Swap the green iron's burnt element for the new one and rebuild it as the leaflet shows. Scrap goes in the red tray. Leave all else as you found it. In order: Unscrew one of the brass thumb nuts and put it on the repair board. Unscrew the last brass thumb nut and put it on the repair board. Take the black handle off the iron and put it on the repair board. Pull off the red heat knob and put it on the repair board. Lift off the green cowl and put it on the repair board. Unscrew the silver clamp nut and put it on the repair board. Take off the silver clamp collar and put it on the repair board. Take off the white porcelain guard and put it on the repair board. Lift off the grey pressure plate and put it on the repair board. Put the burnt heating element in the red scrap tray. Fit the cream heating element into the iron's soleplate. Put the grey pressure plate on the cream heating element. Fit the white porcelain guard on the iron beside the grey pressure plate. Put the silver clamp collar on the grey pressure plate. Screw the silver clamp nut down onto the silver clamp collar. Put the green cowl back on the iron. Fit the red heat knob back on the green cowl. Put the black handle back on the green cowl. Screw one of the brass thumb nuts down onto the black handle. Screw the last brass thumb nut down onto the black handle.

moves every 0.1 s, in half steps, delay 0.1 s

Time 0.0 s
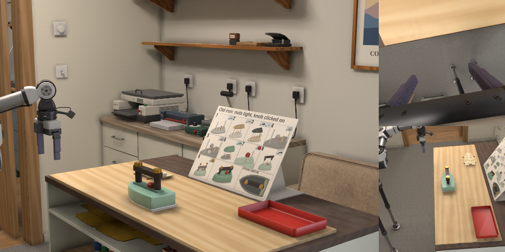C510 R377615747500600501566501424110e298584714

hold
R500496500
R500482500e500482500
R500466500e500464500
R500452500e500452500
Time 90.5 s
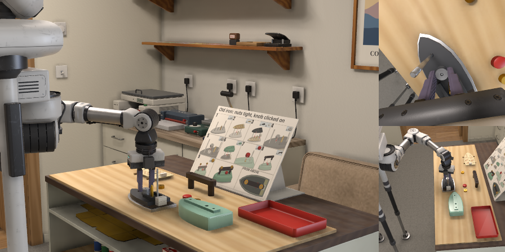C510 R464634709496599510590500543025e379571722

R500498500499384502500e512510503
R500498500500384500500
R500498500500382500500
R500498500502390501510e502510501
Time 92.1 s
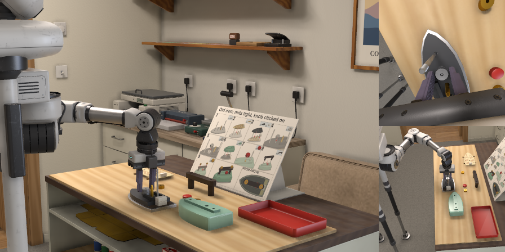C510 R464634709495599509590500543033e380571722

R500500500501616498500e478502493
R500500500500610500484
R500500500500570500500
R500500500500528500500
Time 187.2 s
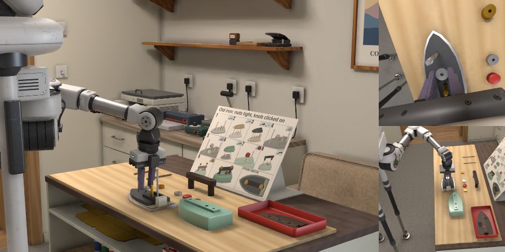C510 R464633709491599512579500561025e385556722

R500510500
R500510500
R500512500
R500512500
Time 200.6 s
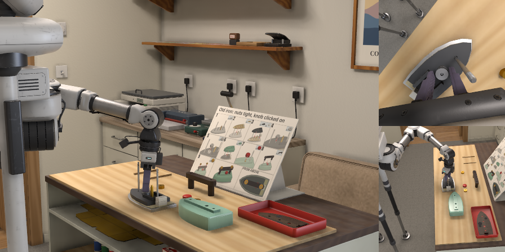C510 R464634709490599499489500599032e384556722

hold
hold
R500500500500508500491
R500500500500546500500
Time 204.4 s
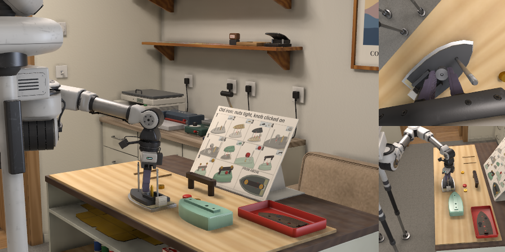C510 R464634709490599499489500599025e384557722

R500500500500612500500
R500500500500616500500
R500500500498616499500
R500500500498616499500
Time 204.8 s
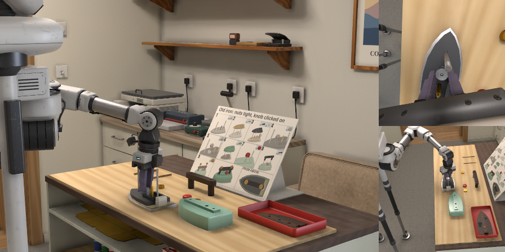C510 R464634709491599506557500582025e384557722

R500500500498616499500
R500500500501616498500
R501500498501616498500e474512495
R501500498500608500510
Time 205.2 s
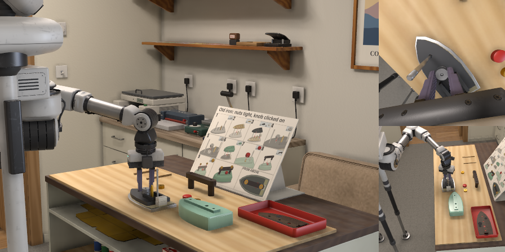C510 R464634709499599510599500513025e379557721

R498500499498570499508
R498500499500528500500
R500500500
R502500501500492500500
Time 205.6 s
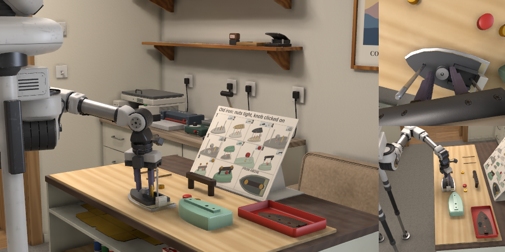C510 R464634709504599510592500462035e375558720

R500500500500452500500
R500500500499410502500
R500500500499388502500
R500500500500384500500
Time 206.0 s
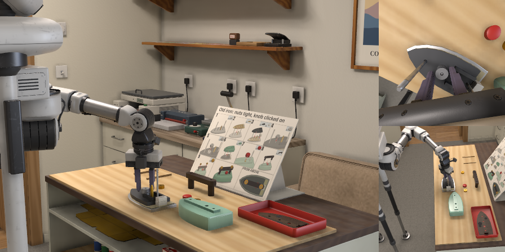C510 R464634709501599510600500493033e378558721

R498500499500384500500
R500500500500384500500
R500500500500384500500e515506503
R500500500501384503500
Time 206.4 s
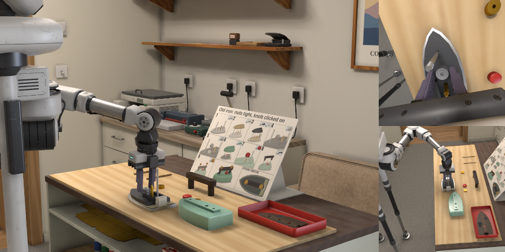C510 R464634709493600507572500569033e382557722

R500500500499384502500
R500500500500390500484
R498500499500430500500
R500500500500472500500
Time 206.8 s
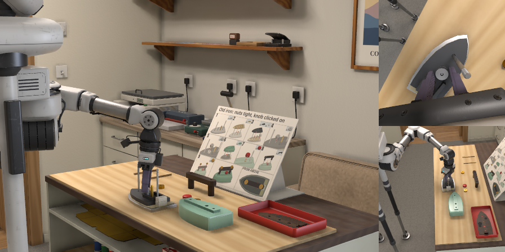C510 R464634709490599500499500600033e384558722

hold
hold
hold
R500500500500508500500
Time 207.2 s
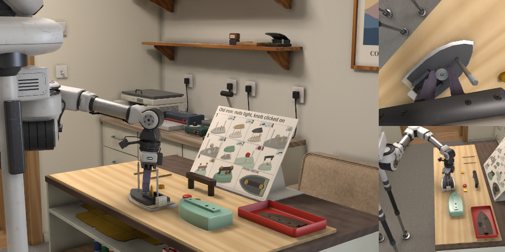C510 R464634709490599498486500599025e383557722

R500500500500548500500
R500500500500590500500
R500500500501612498500
R500500500501616498500
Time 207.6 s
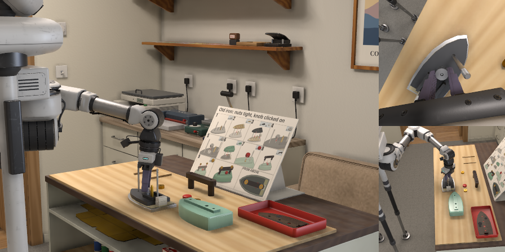C510 R464634709490599502519500598025e384557722

R500500500500616500500
R500500500500616500500
R500500500500616500500e481508497
R500500500500616500500
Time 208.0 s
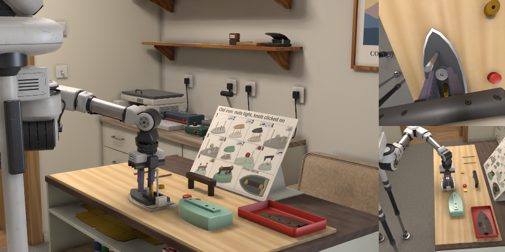C510 R464634709495599509585500552025e382557721

R500500500500616500500
R500500500500610500510
R500500500500570500508
R498500499500528500500
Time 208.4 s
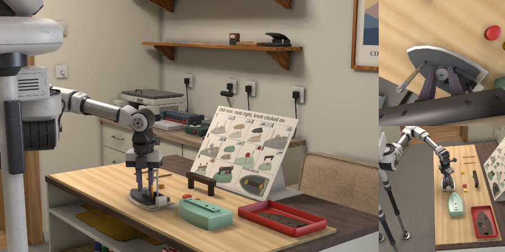C510 R464634709503599510596500473025e377558720

hold
R500500500500492500500
R502500501500452500500
R500500500500410500500
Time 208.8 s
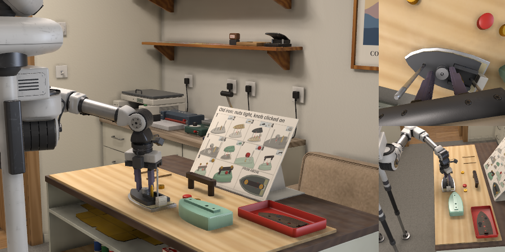C510 R464634709504599510593500463033e376558720

R500500500500388500500
R500500500500384500500e523502505
R500500500499384502500
R500500500499384502500
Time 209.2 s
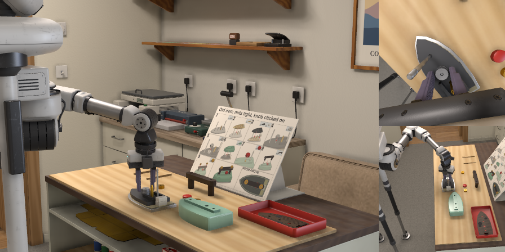C510 R464634709497599510594500534033e380557721

R498500499500384500500
R498500499500384500500e506504502
R500500500500384500500
R502500501502390501484
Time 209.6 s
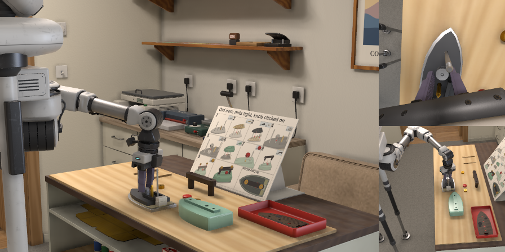C510 R464634709491599504538500592033e383558722

R500500500502430501500
R500500500500472500500
hold
hold
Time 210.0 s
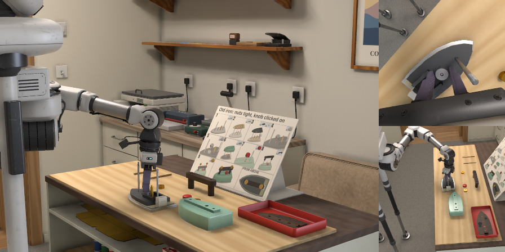C510 R464634709490599499487500599033e384558722

hold
hold
hold
hold
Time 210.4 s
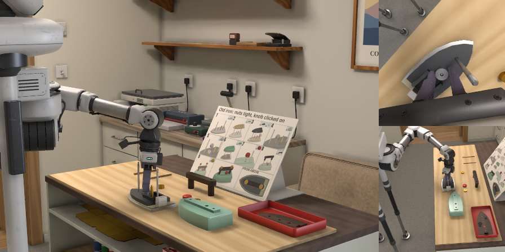C510 R464634709490599499487500599024e383558722

hold
R500500500500508500492
R500500500500546500500
R500500500500590500500
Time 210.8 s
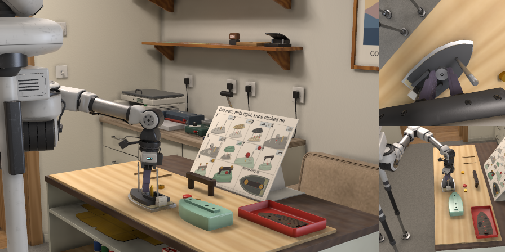C510 R464634709490599499489500599023e383558722

R500500500500612500500
R500500500500616500500
R500500500500616500500
R500500500498616499500
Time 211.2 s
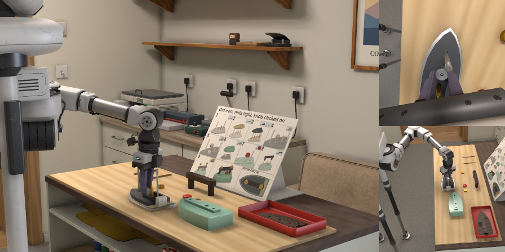C510 R464634709491599506557500582023e383557722

R500500500498616499500
R500500500498616499500
R500500500500616500500
R500500500501610498510e470510495
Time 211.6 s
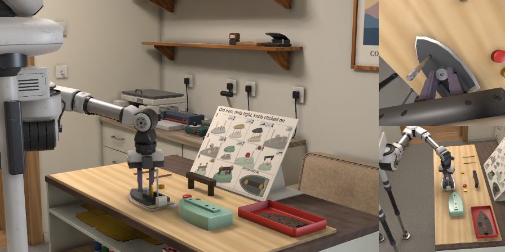C510 R464634709499599510599500513023e379557721

R500500500501570498509
R498500499500528500500
hold
R500500500
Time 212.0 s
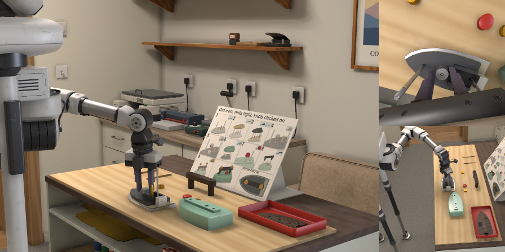C510 R464634709504599510592500462032e376559720

hold
hold
R500500500500452500500
R500500500500406500500
R500500500500386500500
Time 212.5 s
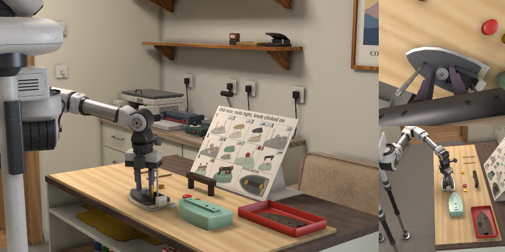C510 R464634709502599510598500482032e376558720

R500500500499384502500
R500500500499384502500e524508507
R500500500500384500500
R500500500500384500500
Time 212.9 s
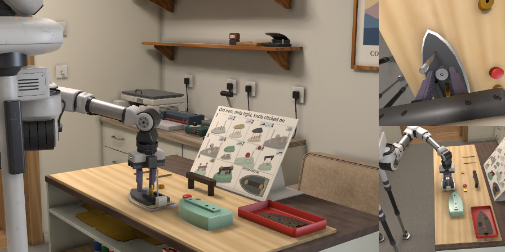C510 R464634709494599508579500561032e382558722

R500500500502382501500
R499500497501384503500
R500500500500392500484
R500500500500430500500
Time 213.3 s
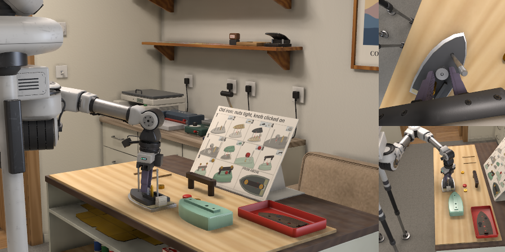C510 R464634709489599501508500600032e384558722

R500500500500472500500
hold
hold
hold
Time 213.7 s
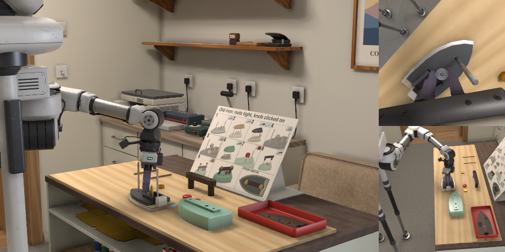C510 R464634709490599499487500599025e384558722

R500500500500508500500
R500500500500546500500
R500500500500590500500
R500500500500612500500
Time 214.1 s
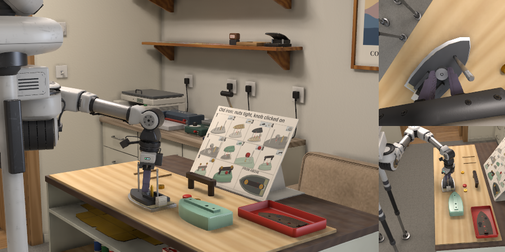C510 R464634709489599501509500600025e384558722

R500500500498616499500
R500500500498616499500
R500500500498616499500
R500500500500616500500
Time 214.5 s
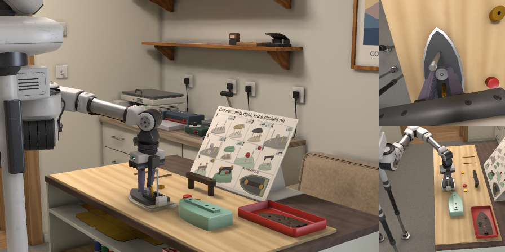C510 R464634709494599508580500561025e383558722

R500500500501616498500e477508495
R500500500499616497500
R500500500498608499510
R500500500500570500507
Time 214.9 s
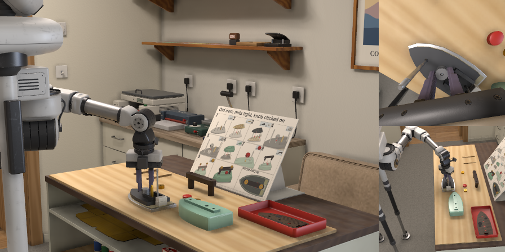C510 R464634709502599510598500482025e378559721

R500500500500528500500
hold
hold
hold
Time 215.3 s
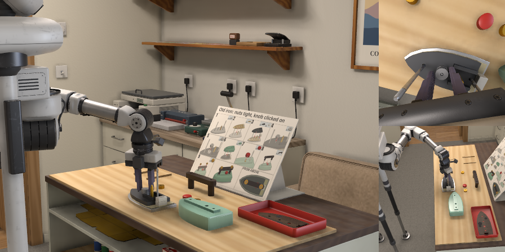C510 R464634709504599509592500462032e376559720

R500500500500492500500
R500500500500454500500
R500500500500412500500
R500500500502388501500
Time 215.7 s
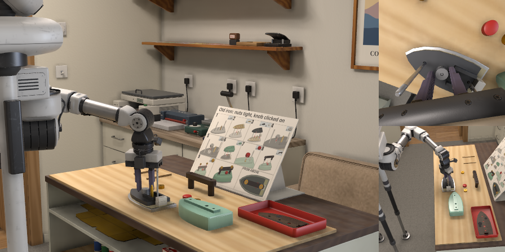C510 R464634709502599510598500482032e377559721

R498500499501384503500e524502507
R498500499500384500500
R500500500500384500500
R500500500500382500500
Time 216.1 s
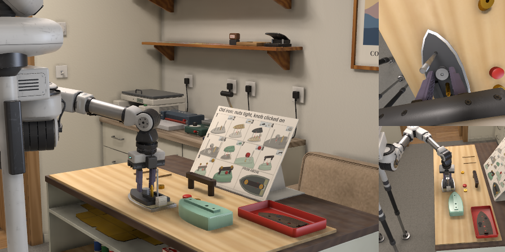C510 R464634709494599508580500561032e381559722

R500500500500382500500
R500500500500384500500e506508502
R500500500499392502485
R501502498500430500500
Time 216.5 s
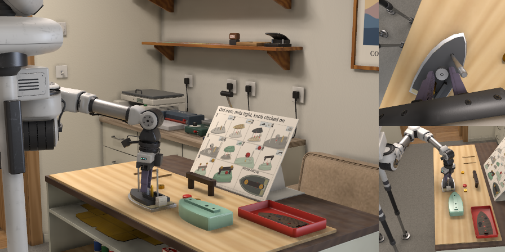C510 R464634709490599501508500600032e383559722

hold
R500500500500496500500
hold
hold
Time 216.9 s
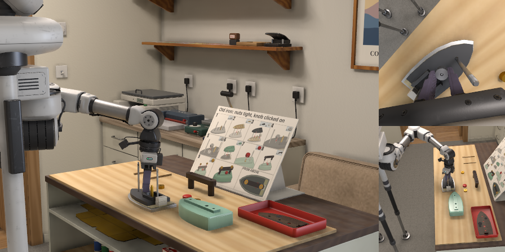C510 R464635709490599499487500599025e383559722

R500498500500508500500
R500498500500546500500
R500500500500590500490
R500500500500612500500
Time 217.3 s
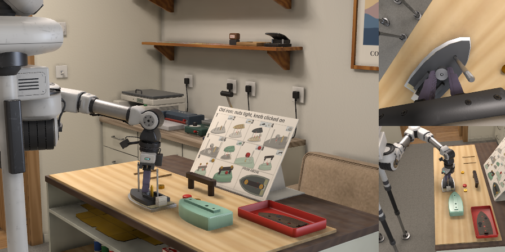C510 R464635709490599501508500600024e383559722

R500500500500616500500
R500500500501616498500
R500500500499616497500
R500500500500616500500
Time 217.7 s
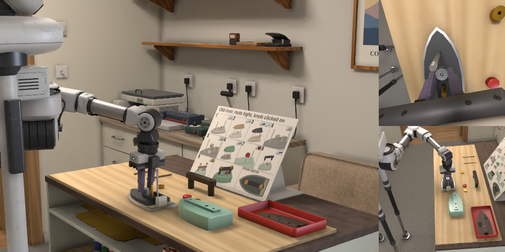C510 R464635709494599509580500561024e383559722

R500500500500616500500
R500500500500616500500e477506495
R500500500500610500510
R500500500500570500508
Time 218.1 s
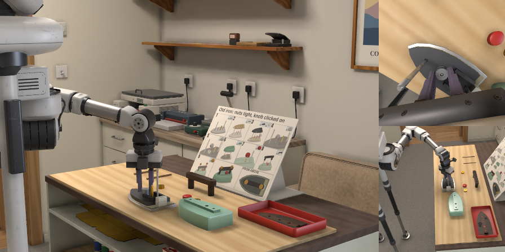C510 R464635709502599510598500482024e378559721

R500500500500528500500
hold
hold
hold
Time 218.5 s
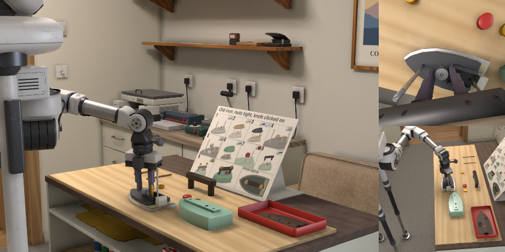C510 R464635709504599510592500461032e376559720

R500500500500492500500
R500500500500456500500
R500500500500416500500
R500500500500396500500
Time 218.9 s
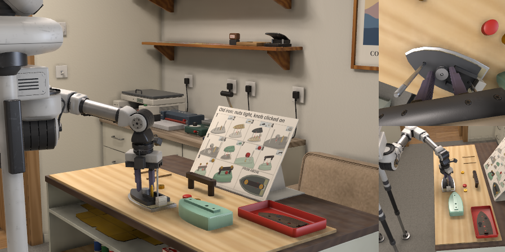C510 R464635709502599510598500481032e377559721

R500500500500392500500e526504505
R498500499499390502500
R498500499499390502500
R500500500500390500500
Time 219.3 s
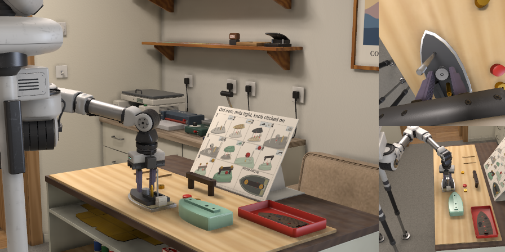C510 R464635709494599508583500556032e381559722

R500500500502398501484
R500500500500436500500
R500500500500474500500
hold
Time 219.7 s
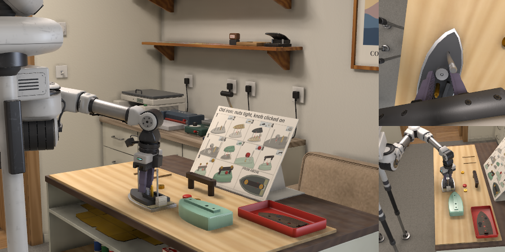C510 R464635709491599504539500592032e384559722

hold
hold
R500500500500508500500
R500500500500542500500
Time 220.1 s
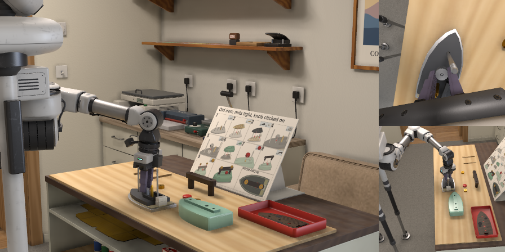C510 R464635709491599504538500592024e383559722

R500500500500580500500e493508500
R500500500500600500500
R500500500500602500500
R500500500500602500500
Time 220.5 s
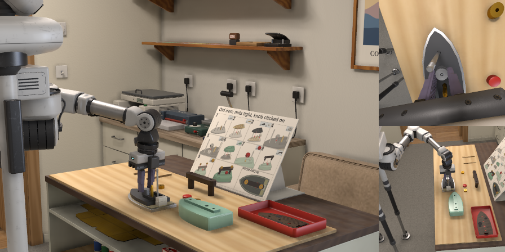C510 R464635709494599509582500558024e382560722

R500500500500602500500
R500500500498604499500
R500500500498596499500
R500500500500562500500
